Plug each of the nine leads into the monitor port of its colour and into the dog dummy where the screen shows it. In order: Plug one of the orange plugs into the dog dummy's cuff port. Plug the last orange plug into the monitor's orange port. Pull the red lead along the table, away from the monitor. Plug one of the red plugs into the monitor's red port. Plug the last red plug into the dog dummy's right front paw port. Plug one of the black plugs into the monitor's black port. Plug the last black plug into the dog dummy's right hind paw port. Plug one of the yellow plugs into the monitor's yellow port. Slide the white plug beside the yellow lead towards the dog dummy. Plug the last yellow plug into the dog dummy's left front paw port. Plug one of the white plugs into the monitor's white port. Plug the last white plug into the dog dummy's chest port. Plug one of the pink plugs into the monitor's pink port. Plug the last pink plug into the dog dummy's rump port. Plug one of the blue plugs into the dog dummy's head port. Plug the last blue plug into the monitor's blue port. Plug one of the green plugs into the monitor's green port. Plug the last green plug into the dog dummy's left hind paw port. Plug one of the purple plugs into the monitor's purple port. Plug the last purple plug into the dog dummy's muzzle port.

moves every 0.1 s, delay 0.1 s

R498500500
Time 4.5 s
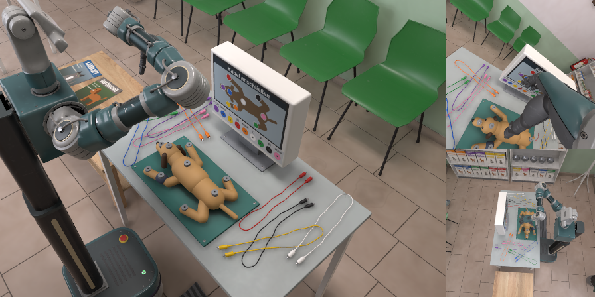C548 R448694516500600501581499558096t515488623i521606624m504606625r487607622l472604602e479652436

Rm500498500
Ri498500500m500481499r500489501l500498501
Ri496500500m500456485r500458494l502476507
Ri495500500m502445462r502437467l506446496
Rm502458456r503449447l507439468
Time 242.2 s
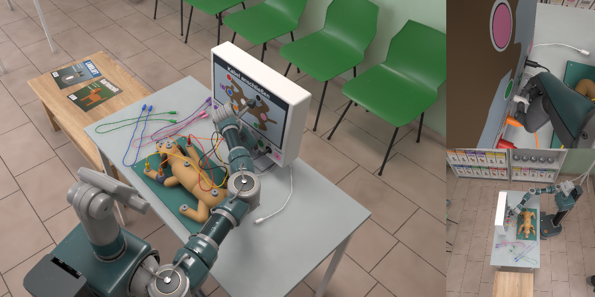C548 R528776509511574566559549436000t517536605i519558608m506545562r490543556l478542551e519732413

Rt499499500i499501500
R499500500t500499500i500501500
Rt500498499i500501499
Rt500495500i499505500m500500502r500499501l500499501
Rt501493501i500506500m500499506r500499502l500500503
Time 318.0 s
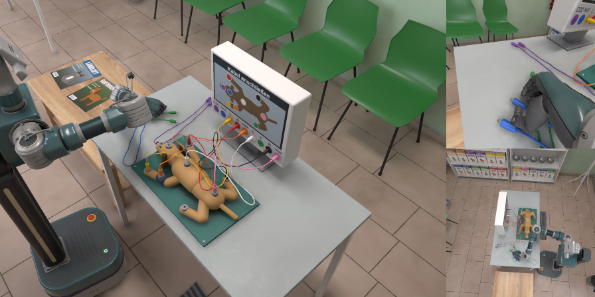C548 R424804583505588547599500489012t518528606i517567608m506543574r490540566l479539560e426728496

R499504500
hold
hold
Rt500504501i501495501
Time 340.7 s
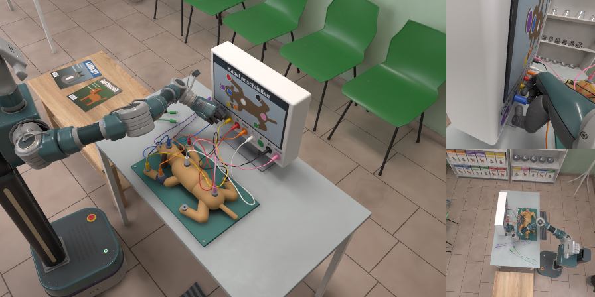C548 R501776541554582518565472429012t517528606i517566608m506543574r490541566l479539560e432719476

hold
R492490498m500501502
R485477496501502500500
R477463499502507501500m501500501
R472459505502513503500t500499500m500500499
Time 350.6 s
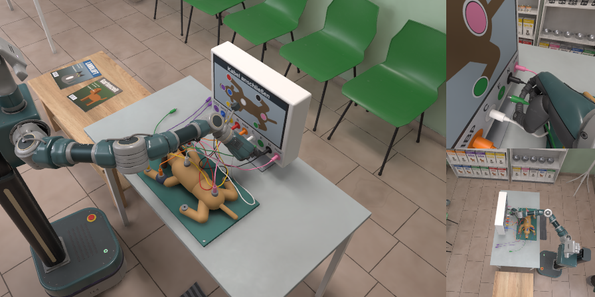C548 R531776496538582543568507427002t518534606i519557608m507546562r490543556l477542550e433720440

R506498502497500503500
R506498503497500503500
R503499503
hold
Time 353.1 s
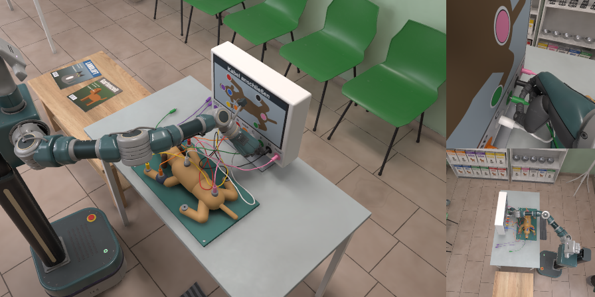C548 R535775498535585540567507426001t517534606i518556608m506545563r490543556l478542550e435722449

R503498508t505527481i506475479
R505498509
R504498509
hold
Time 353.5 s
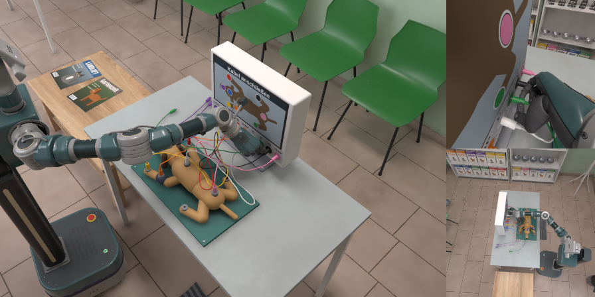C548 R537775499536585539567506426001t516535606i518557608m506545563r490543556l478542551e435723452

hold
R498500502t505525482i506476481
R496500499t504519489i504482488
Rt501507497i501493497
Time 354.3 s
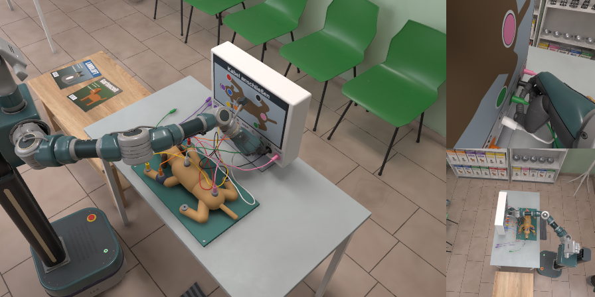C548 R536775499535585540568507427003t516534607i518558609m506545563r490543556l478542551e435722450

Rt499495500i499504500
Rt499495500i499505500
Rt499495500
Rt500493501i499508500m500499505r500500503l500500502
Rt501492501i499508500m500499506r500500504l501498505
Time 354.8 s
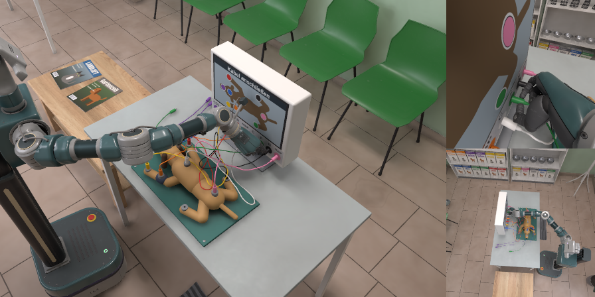C548 R536775499535585540568507427004t516533605i518559608m506545563r490543556l478542551e435722450

Rt501491502i499509501m500500507r501496505l500499503
Rm500500503r500498505l501498505
R498503501t500492501i498508502m500500502r500500503
Rt500492501m500500502r500501503
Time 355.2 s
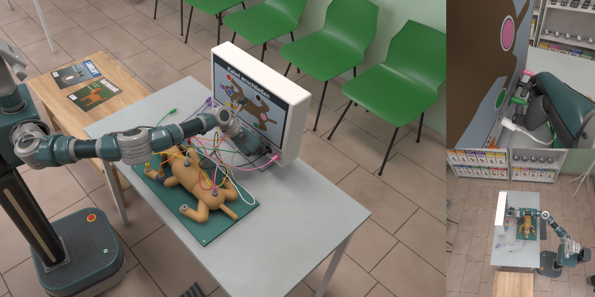C548 R536774499535584540568507427007t518531605i518561606m506544570r490540562l478540555e435722449

R498502500t500491502i498508503r500500502l500500502
R494494497m500500502
R489482493i499507503m500500502r500499501l500500501
R483469495t499498500m500500502r500499501
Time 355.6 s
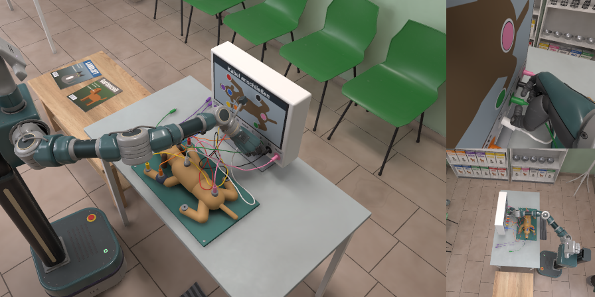C548 R535773499535585540568507427017t518524606i517568609m506544572r490541565l479540559e434720447

R476461504499500500500t499501500i500499499m500500502
R467469519t499505499i501492497m500500499r500500499l500500499e494480495
R461483530t500504500i501497498m500500501r500500501l500499500e495482501
R458494535499499500500t500504499i501495498m500500499r500501500
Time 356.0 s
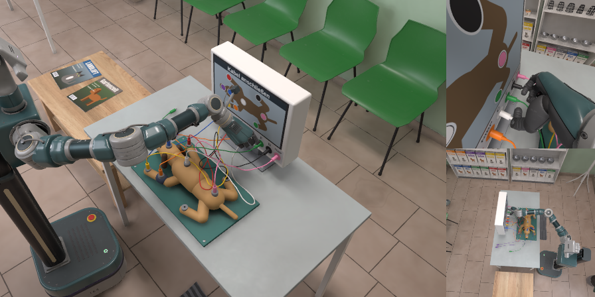C548 R527761500535585540568506427017t517524606i517568608m506544574r490540565l479539559e432713442

R457496536498499500500t500499501i500502501m500500501r500500501
R457497535t500499500i500499500
R456497536499500500500t500500501i499502501m500500501
R456498535499500500500
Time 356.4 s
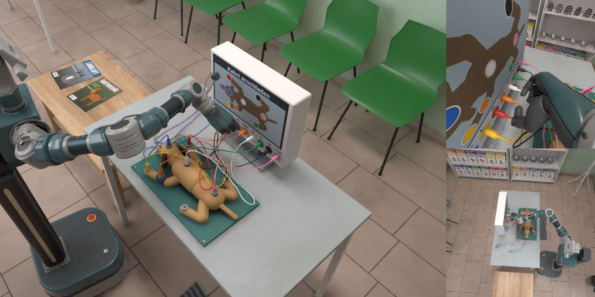C548 R507759517535586538568505427013t517526606i518565607m506543574r490540566l478539559e430707447

R457498536t500501500
R457499536499499501500e498490524
R457499536e497490527
R457500536499500500500
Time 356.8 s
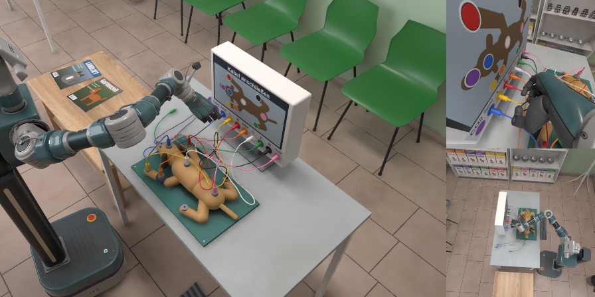C548 R492758529535586537568504427013t517527606i517566608m506543574r490540566l478539559e430704453

R457501535499500500500
R457502535499499500500
R457503535499499500500
R457506535498500500500
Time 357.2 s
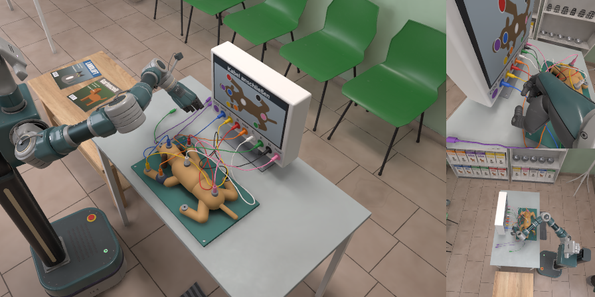C548 R472759546535587536569503428013t517527606i517566608m506543574r490540566l478539559e427700469

R457508536
R458511535e490502539
R459515534499499500500e489505539
R462522531e489510538
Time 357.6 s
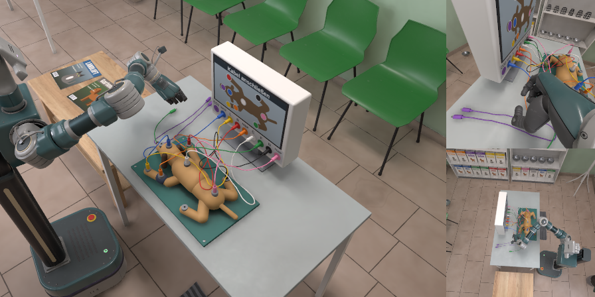C548 R455763560535587535569502427013t517527606i517566608m506543574r490540566l478539559e423701485

R465529528
R473539521499500500500
R481545515
R487547510499499500500
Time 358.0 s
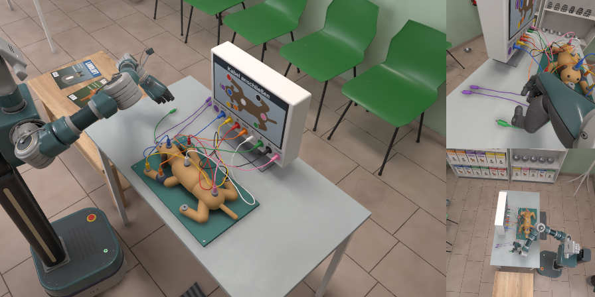C548 R442777571534588533569500428013t517527606i517566608m506543574r490540566l478539559e420709499

R490542507
R493533505
R495524503
R497513501
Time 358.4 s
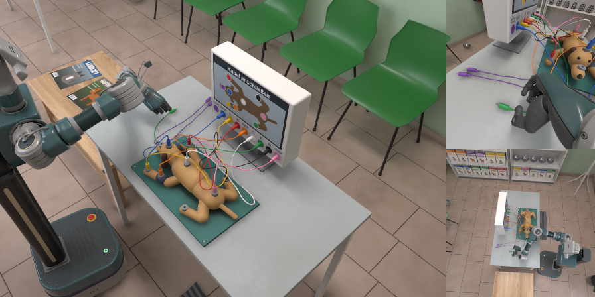C548 R439793574534588533570500428013t517527606i517566608m506543574r490540566l478539559e419718504

hold
hold
hold
R499499500499500500500
R500500501
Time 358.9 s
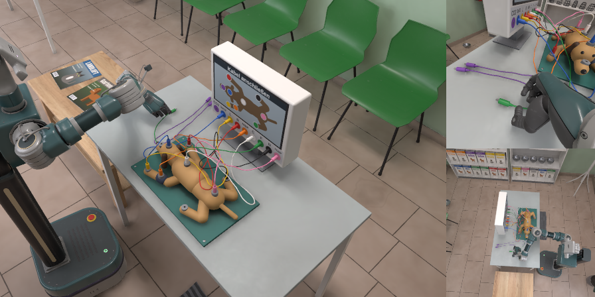C548 R438795574534588533570500428013t517527606i517566608m506543574r490540566l478539559e419719505

R504503505
R508506510e500513504
R512511514e501522504
R512516515500499500500e501529505
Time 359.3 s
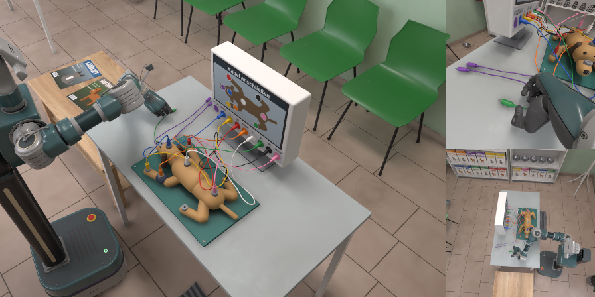C548 R441797576534588532570499428013t517527606i517566608m506543574r490540566l478539559e419723506

R508517510e501529504
R502515504e502526501
R499512500e504520499
R499510499e502516498
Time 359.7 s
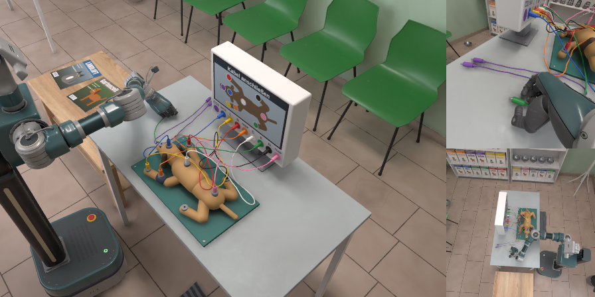C548 R444803580534589532570499429013t517527606i517566608m506543574r490540566l478539559e419732507

R499506500
hold
R499503500500500500500
Rt500501501i500498500
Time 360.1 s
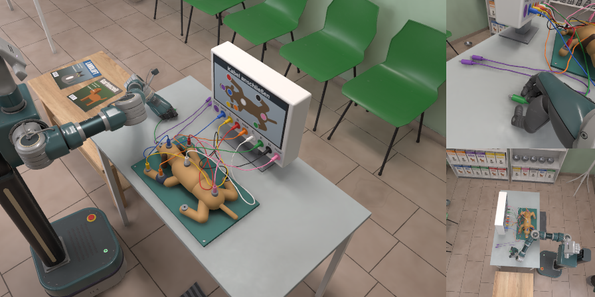C548 R444805580534588533570500429012t517528606i517566608m506543574r490540566l478539559e420735506

Rt500504501i501495500
hold
Ri501495500
Rt499502500i500495500
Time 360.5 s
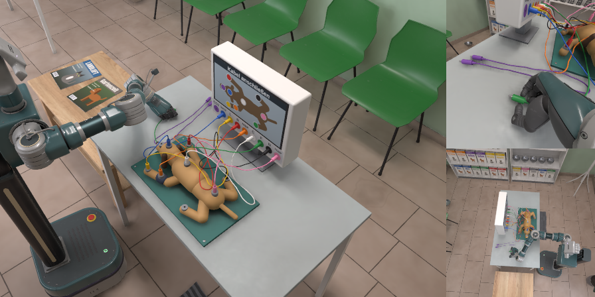C548 R444805580534588533570500429007t518531606i518562608m506543574r490540566l478539559e420736506

Rt499502500i500495500
Rt499502500i500495500
Rt500500501i500499500
Rt500505499i501495498m500500499r500500499l501501499
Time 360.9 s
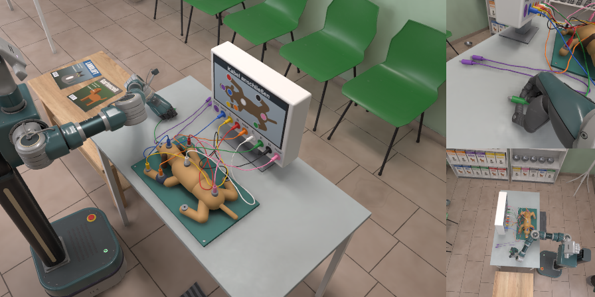C548 R444805580534588533570500429004t518532606i518558608m506543574r490540566l478539559e420736506

Rt501511495i502490494m500500497r500500497l501501498
Rt501515493i503486492l501501497
Rm500500497r500500497
Rm500500497r500500497l500500498
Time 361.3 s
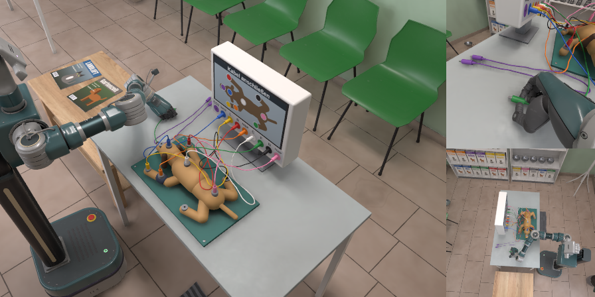C548 R444805580534588533570500429001t519534605i519557607m506543571r490540563l479540557e420736506

Rm500500497r500500497l500500498
Rm500500497r500500497l500500498
hold
R499497499m500500497r500501497l500501498
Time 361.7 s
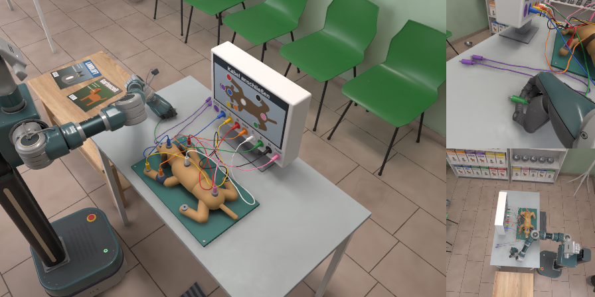C548 R444805580534588533570500429001t519534606i519557607m506544567r490540560l479540554e420736506

R499491499
R500483499t501512494i503488494m500500497r500501498l500501498
R501477498501501500500t500508496i501492496m500501497r500501498l500501498
R504465495503501501500t500506497i501494497
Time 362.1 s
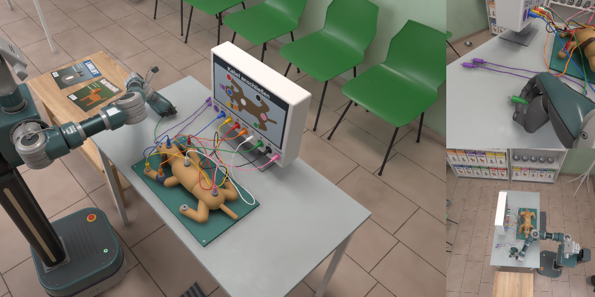C548 R444800580534588533570500428001t518534606i518557607m506544564r490541557l478541552e421732505

R507453492505501502500r499501499l500501499
R508445488507501501500r499501499
R507445485508502501500m500501500r499502499
R506447483509502501500
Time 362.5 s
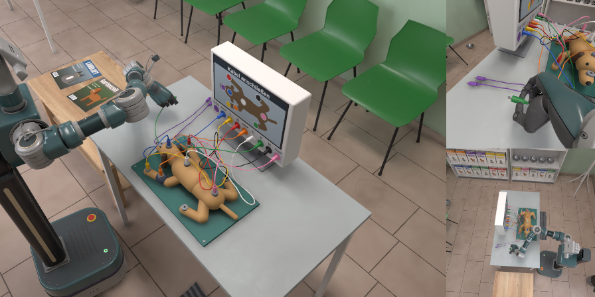C548 R447782576533586539569507428002t518534606i518557608m506545563r490542556l478542551e424723498

R506447482510501502500
R506448480512502503500
R507449478513504504500
R509452477514507506500
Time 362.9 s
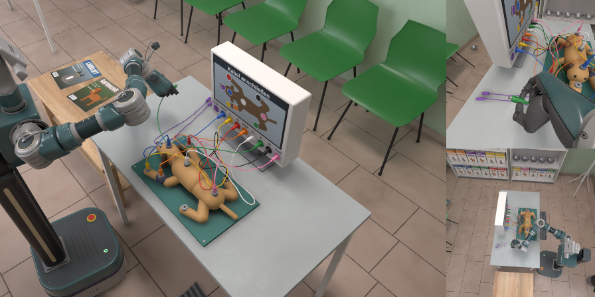C548 R451757567531579553565523428002t518534606i518557608m506545563r490543556l478542551e429711480

R510456477515508508500
R511461477515509509500
R512466477514509510500
R514469477514509510500
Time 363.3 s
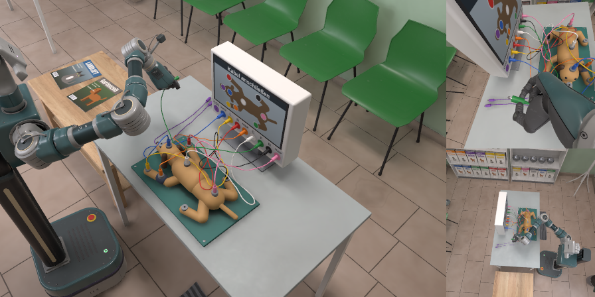C548 R456740558529570565552546428002t518534606i518557608m506545563r490543556l478542551e431708465

R514472477514509510500
R515475477513509511500
R515477476513509511500
R515479475513509511500
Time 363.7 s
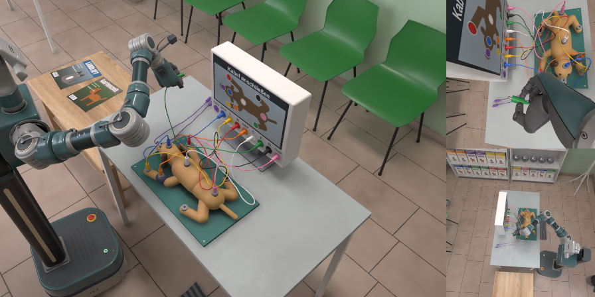C548 R462729548528561575534566433002t518534606i518557608m506545563r490543556l478542551e431709453

R515481474513509511500
R515483473513509512500
R515485472513509512500
R514487470512509512500
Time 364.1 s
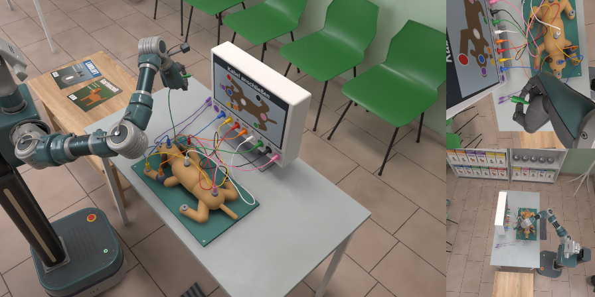C548 R469721537528551581513582444002t518534606i518557608m506545563r490543556l478542551e431711443

R514488468512509512500
R513491467512509513500
R513494466512509513500
R512496464511508513500
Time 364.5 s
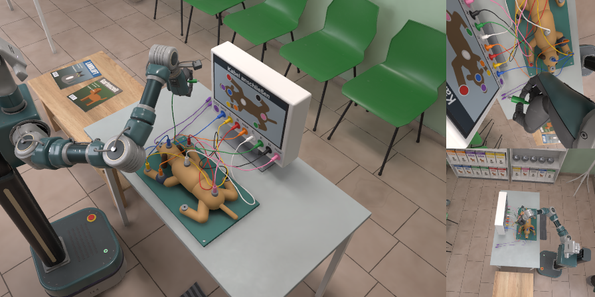C548 R475717525530543585494590457002t518534606i518557608m506545563r490543556l478542551e430714435

R511498463511508514500
R509501462511508514500
R508504461511508514500e490512471
R507506460510508514500
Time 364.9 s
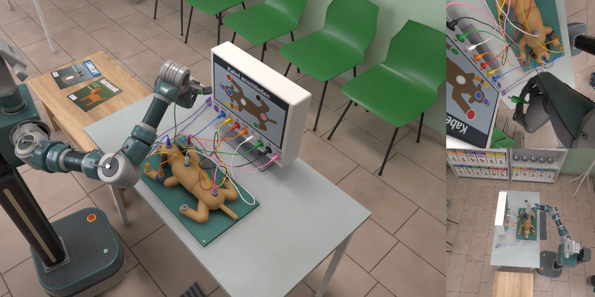C548 R480717509532535588471592474002t518534606i518557608m506545563r490543556l478542551e428719424

R505507460510508515500
R503511460509508515500
R502512459508508516500
R500514458508508516500
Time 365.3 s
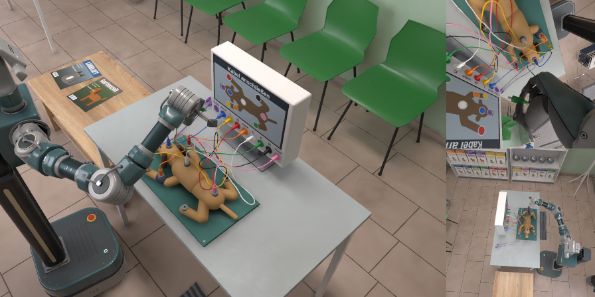C548 R483721490536530588447584493002t518534606i518557608m506545563r490543556l478542551e422726410

R498515458508508516500
R496516459507508516500
R494517460506508517500
R493517462505508517500
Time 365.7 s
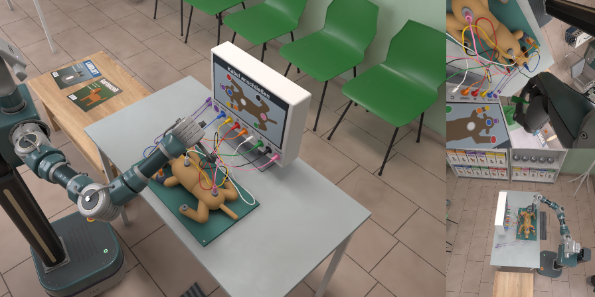C548 R483728472539529587429569509002t518534606i518557608m506545563r490543556l478542551e415731400

R492518464504508517500
R491519468504507518500
R490521471503506518500
R490523476501506518500
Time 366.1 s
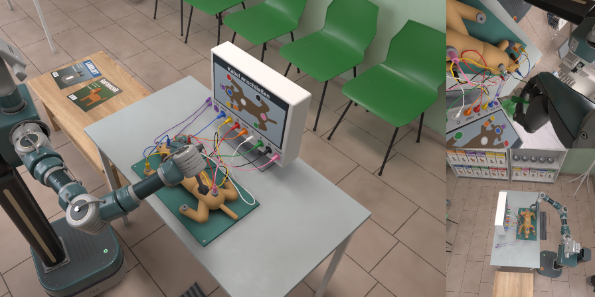C548 R480737458540535585415548520002t518534606i518557608m506545563r490543556l478542551e408733394

R490525480500505519500
R490528485499504519500t501505497
R489531487498504519500
R488533489498504519500
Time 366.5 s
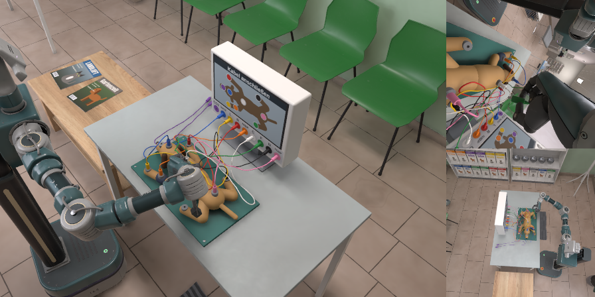C548 R476749451535546582407524526002t518534606i518557608m506545563r490543556l478542551e406735391

R488534489498503519500
R488538490498503518500
R489543490498503517500
R492545493498502511500
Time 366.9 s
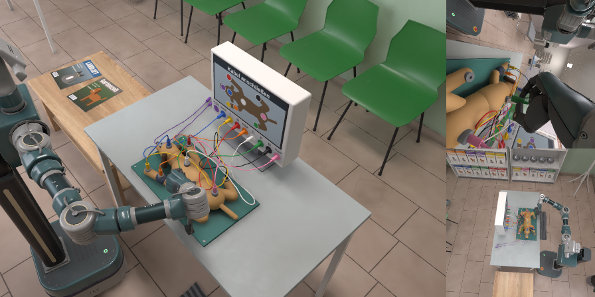C548 R472763447526555579405502530003t519534606i518557608m506545563r490543556l478542551e405736391

R495542497499501504500
R497534500
R498525500
R498514500
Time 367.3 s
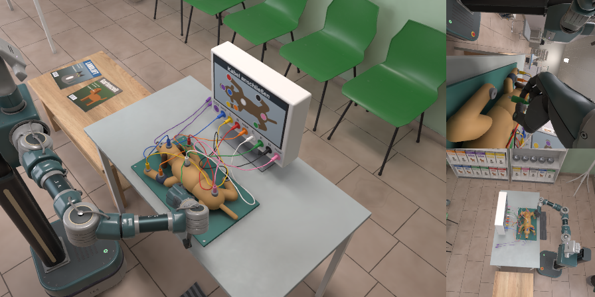C548 R470780445524557578405496531003t519534606i518557608m506545563r490543556l478542551e405738391

hold
R498500501
R499499501
R499499500501500500500
R499501498505500498500
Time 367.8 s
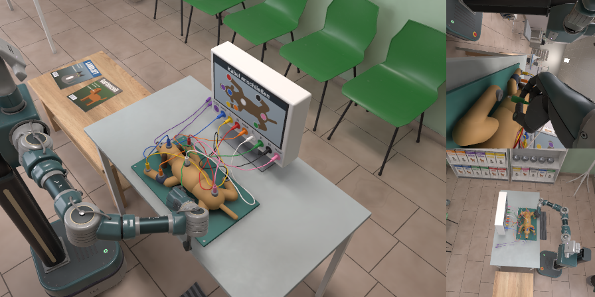C548 R470782445524557578405497531003t519534606i518557608m506545563r490543556l478542551e405739391

R498505496510500497500
R498507496510500497500
R499506498507500498500
R499505500
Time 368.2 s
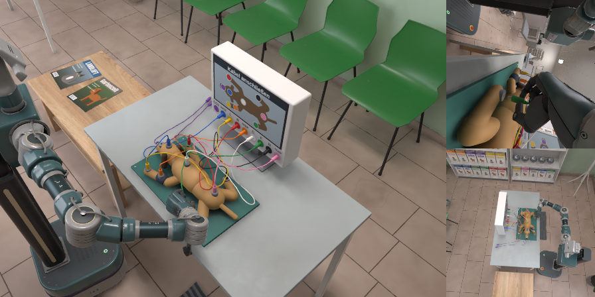C548 R471784444525548584405496531003t519534606i518557608m506545563r490543556l478542551e405740391

R498505500501500499500
R498505501
R499505500
R500504500
